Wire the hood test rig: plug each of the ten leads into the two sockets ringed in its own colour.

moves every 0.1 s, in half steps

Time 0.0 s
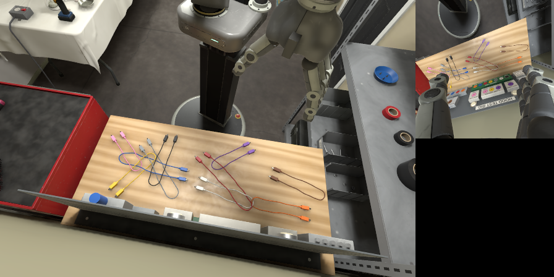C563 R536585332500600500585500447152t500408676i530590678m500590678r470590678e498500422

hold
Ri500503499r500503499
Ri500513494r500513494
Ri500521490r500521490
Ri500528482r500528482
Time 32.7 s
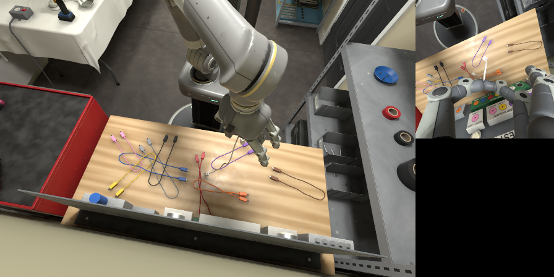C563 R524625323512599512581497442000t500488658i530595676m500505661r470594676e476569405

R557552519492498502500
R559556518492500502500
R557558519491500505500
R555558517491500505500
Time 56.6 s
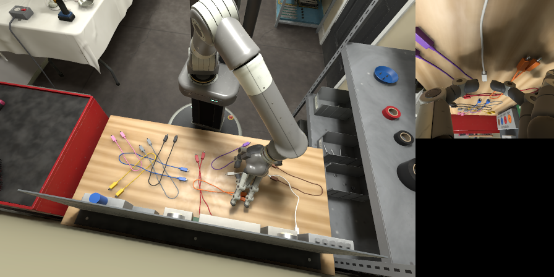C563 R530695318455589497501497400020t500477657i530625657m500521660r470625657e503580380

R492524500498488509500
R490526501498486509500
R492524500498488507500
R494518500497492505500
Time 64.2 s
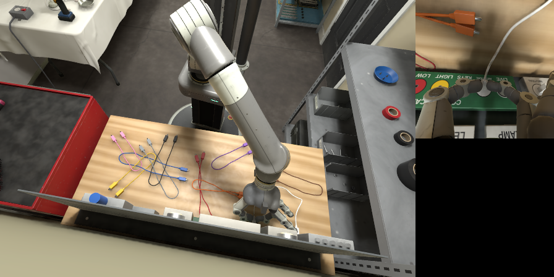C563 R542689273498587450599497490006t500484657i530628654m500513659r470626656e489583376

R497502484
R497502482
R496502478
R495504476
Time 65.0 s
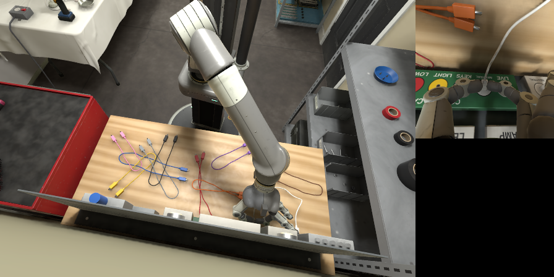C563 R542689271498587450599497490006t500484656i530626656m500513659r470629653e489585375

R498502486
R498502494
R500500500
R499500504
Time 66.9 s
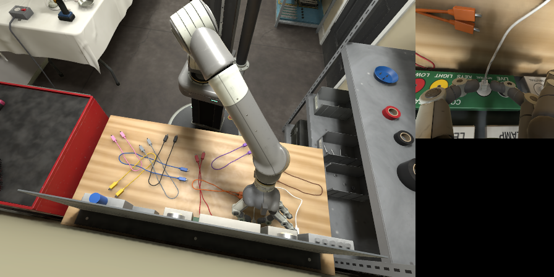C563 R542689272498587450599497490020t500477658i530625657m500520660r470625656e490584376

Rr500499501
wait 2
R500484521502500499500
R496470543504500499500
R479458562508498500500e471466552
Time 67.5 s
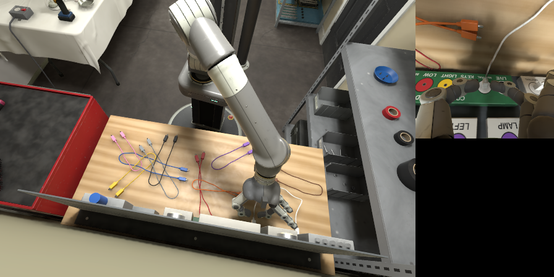C563 R541685278499588452599496490020t500477658i530625657m500520660r470625657e489581380

R458456572514494498500
R433464565522492498500
R416476554529492498500
R403488539531490499500
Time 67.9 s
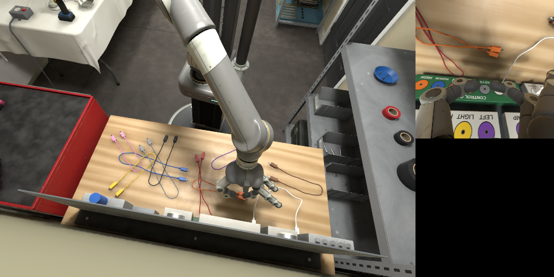C563 R526678292502594467600497496020t500477658i530625657m500520660r470625657e479574392

R396496530533490499500
R395502526531490499500
R397506526529488500500e444520495
R398508529525486501500e448518499
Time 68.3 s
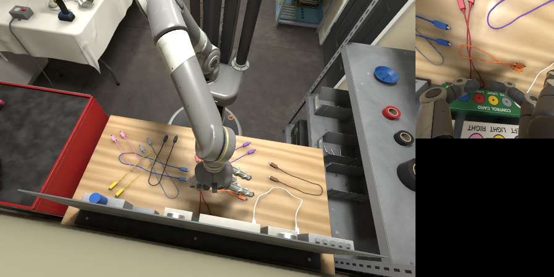C563 R504678299504599488600496504020t500477658i530625657m500520660r470625657e467577393

R397508532521486500500
R399508540517484501500
R401510545513482502500
R404512549507482502500
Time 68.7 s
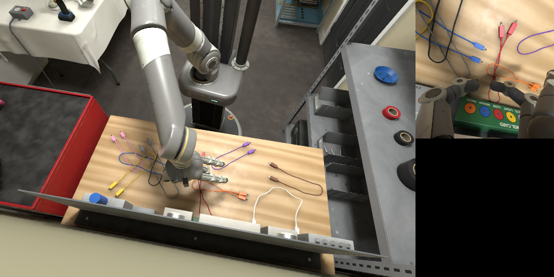C563 R482681308505600499598496517020t500477658i530625657m500520660r470625657e458578398

R407512552502482501500
R410510557500480500500e472492556
R413512560498478499500
R412514563494476500500
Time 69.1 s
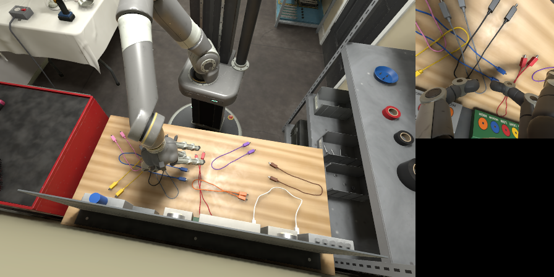C563 R462683321506600498594495533020t500477658i530625657m500520660r470625657e452576411

R415514566491476498500
R418516568493476496500
R417518566492476494500
R419524565492476494500
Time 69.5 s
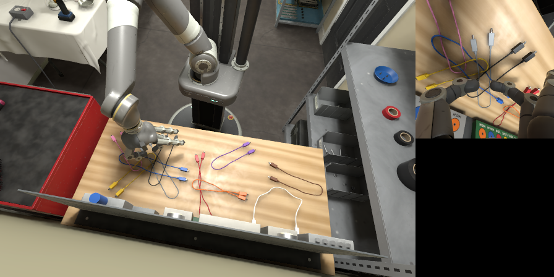C563 R443687335510599492586496551020t500477658i530625657m500520660r470625657e448575427

R422528562492478494500
R441532546493484496500e458524548
R461534532495490497500e465522529
R484522515500494500500e482512511
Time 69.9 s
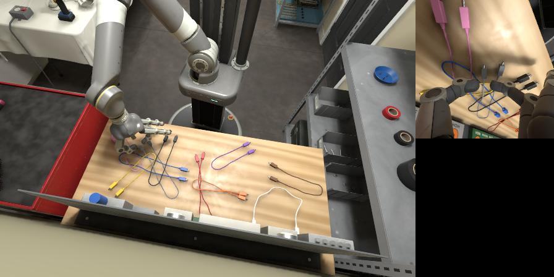C563 R432694345515598488579495561020t500477658i530625657m500520660r470625657e439579438

Re498504501
hold
hold
hold
hold
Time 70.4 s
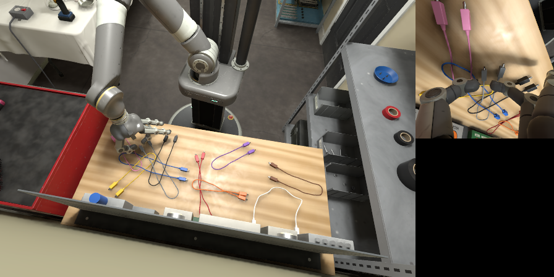C563 R432694345514598489579496561020t500477658i530625657m500520660r470625657e438580438

hold
R499504498500508500500
R501510498500518500500
R505516496500526500500
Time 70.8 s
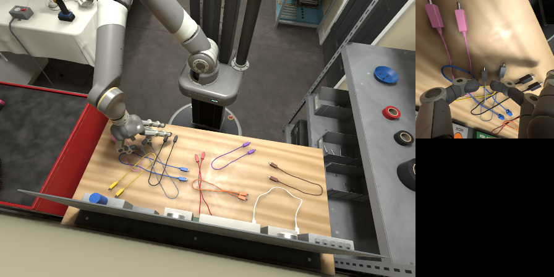C563 R432696344513598488585496553020t500477658i530625657m500520660r470625657e439580438

R507520496500532500500
R505524494500532500500
R503526495498526501500
R501522498498516501500
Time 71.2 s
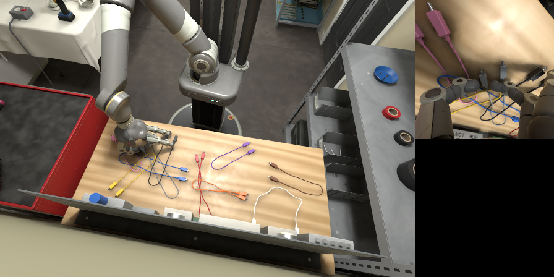C563 R433701343510598485594496534020t500477658i530625657m500520660r470625657e441578435

R502516499500508500500
hold
R500504500
hold
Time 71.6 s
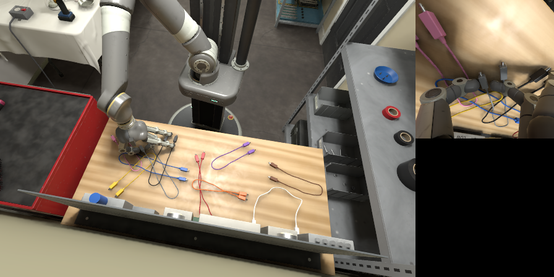C563 R433702343510598485595495532020t500477658i530627655m500520660r470625657e441579434

hold
Ri500497502
Rt500505500m500495500
hold
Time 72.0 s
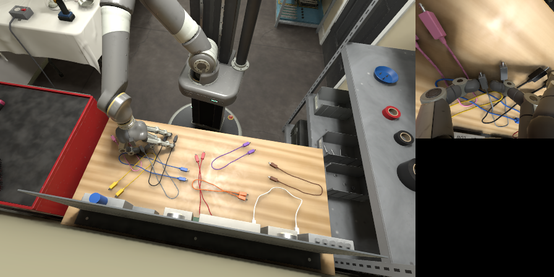C563 R433702343510598485595495532016t500479658i530625656m500519660r470625657e441579434

Ri500499501
Rt500504500m500495500
Rt500502498i500499502m500494497r500499501
Rt500511494i500496504m500481489r500496503
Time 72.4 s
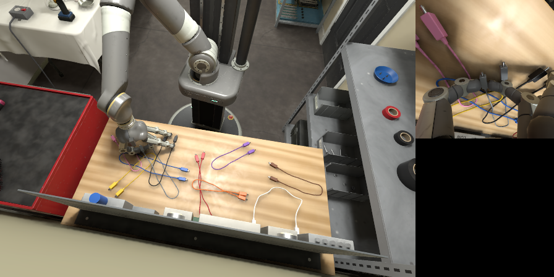C563 R433703343510598485595496532010t500481657i530626656m500515660r470625657e441578434

Rt500519488i500493506m500470478r500493506
Rt500521487i500493506m500468477r500492506
Rt500521487i500493506r500492506
Ri500492506r500492506
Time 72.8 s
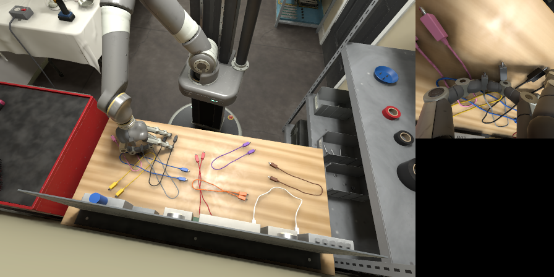C563 R433702343510598485595495532006t500483657i530623658m500513659r470615664e441579434

Rt500521487m500468477r500492505
Ri500492506m500467476r500492505
Ri500492506r500492505
Rt500522486i500492506r500492505
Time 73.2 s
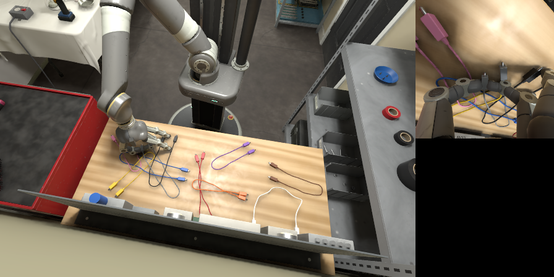C563 R433703343510598485595495532006t500483657i530617663m500513659r470606670e441579434

Rr500492505
R502492499i500492505r500491504
R506476500498502501500
R521464502498506501500i500492505m500466475r500495502
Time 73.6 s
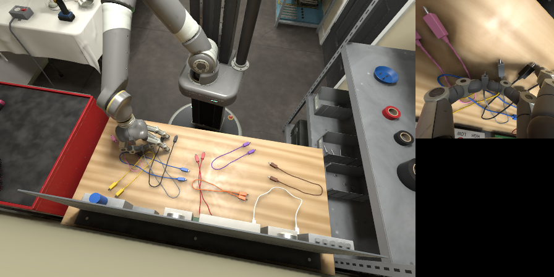C563 R434699343510598484595495530006t500484657i530609668m500513659r470596675e442577435

R545460506500510500500i500492505
R566468506500514500500
R574482506500516500500i500492504r500499501
R577500507500516500500i500492504
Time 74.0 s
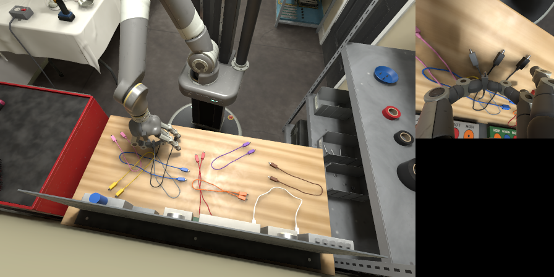C563 R449693344507598483598496520006t500484657i530601673m500513660r470595676e456570436

R575518507500516500500
R560530506499512498500i500495503
R537536504499508498500
R515532502
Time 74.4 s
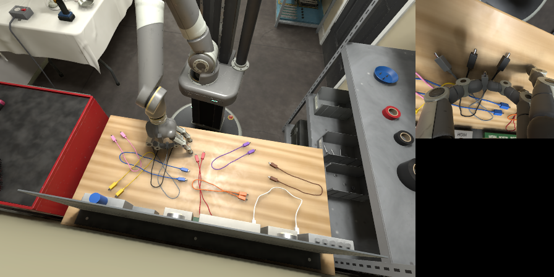C563 R460700346506598483599496511006t500484657i530597675m500513660r470595676e463567432

R504516501
hold
hold
hold
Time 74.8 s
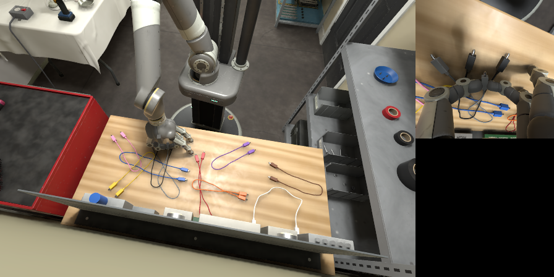C563 R460701346509598484599493511006t500484657i530598675m500513660r470595676e460568432

R498504501499506504500
R494502502499514504500
R490500501497522505500
R485500500499528502500
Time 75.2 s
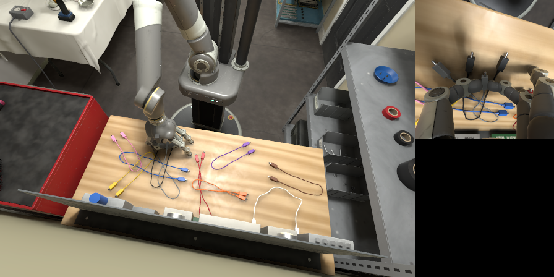C563 R459701346507598483600492499006t500484657i530598675m500513660r470595676e462568432

R485502500498526501500
R489504499498518501500
R494504502499510502500
hold
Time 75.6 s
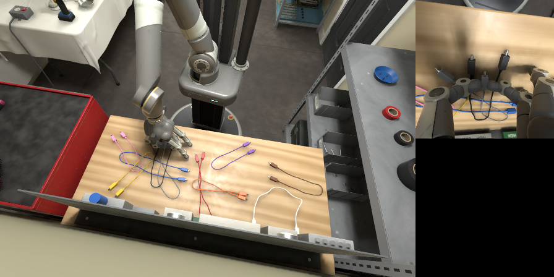C563 R457701346507598482599491487006t500484657i530599674m500513660r470595676e464567431

hold
hold
R500500500500500500500
hold
hold
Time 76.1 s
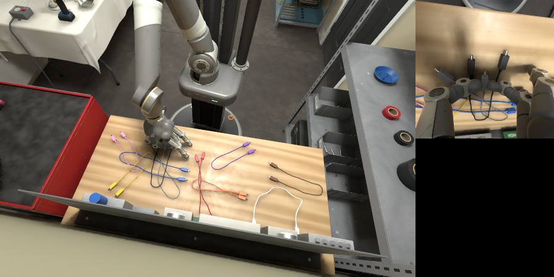C563 R457701346508598482599490487006t500484657i530598675m500513660r470595676e463567432

hold
R500500500500500500500
hold
hold
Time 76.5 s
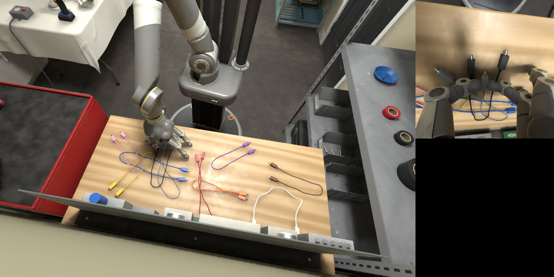C563 R457701346508598482599490487006t500484657i530597675m500513660r470595676e463567432

hold
Rt500516491i500498501m500474484
Rt500505497i500499500m500491496
Rt500499500i500501500m500500501
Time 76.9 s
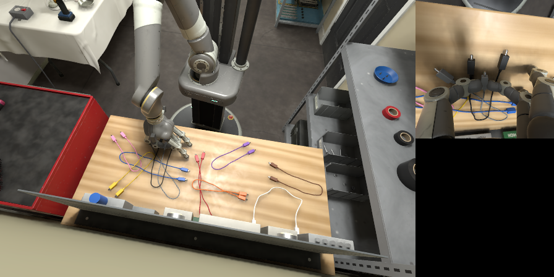C563 R457701346508598482599490487006t500484657i530597675m500513660r470595676e463567432

Rt500498500i500500501m500502500
Rt500497499i500499500m500503499
Rt500496500i500501499m500504499r500502499
Rt500494500i500507496m500505499r500516492
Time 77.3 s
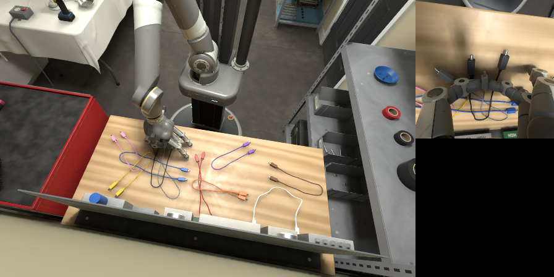C563 R457701346508598482599490487013t500480657i530598675m500517660r470595676e463567432

Rt500496501i500518489r500520488
Rt500498500i500519488r500521486
Ri500517488r500512490
Ri500512491r500510492
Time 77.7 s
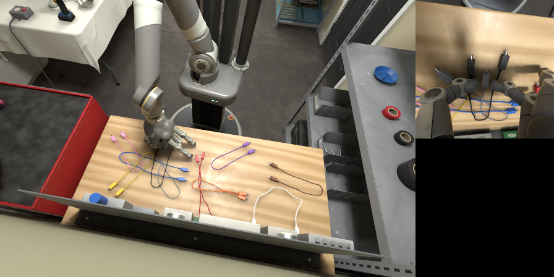C563 R457701346508598482599490487020t500477657i530617663m500521660r470613667e464567432

Ri500508494
Rt500500501
hold
Rr500505496
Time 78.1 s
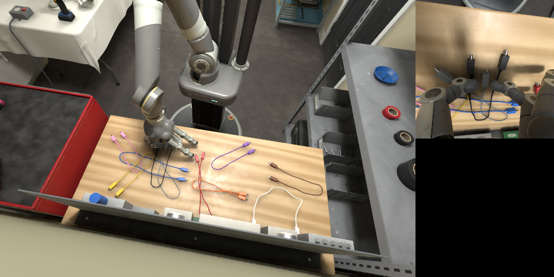C563 R457701346508598482599490487020t500477658i530624658m500521660r470618663e464567432

Rr500505496
R500496500500502500500i500502498r500505496
R499480496499514504500r500504496
R498464494499528504500
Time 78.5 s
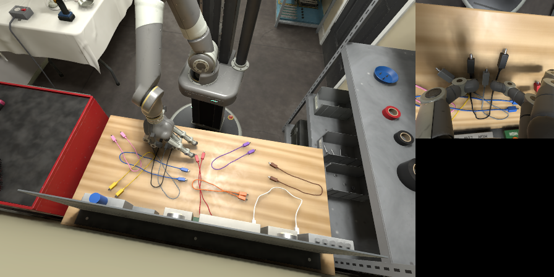C563 R457699346506598481598491483020t500477658i530623658m500521660r470622659e467566432

R502464493501544502500r500503497
R500470492500556500500r500503497
R501478489498560501500
R503482489499560502500
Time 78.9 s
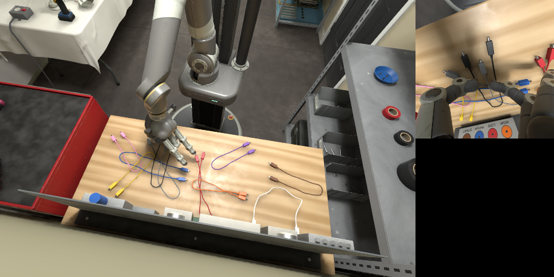C563 R457692344497598481584492446020t500477658i530623659m500521660r470621661e487562429

R501486489501560502500
R499488490500560500500r500503497
R500490492500560500500e487502498
R504492491500560500500
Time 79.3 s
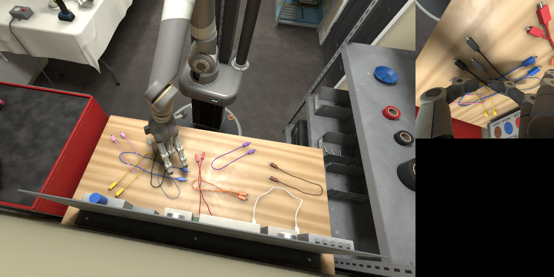C563 R457689342488598484551493414020t500477658i530623659m500521660r470619662e490562428

R503494489501562502500r500503497
R499494490501562502500
R499494490501562502500r500503497
R501494489501562502500r500507494
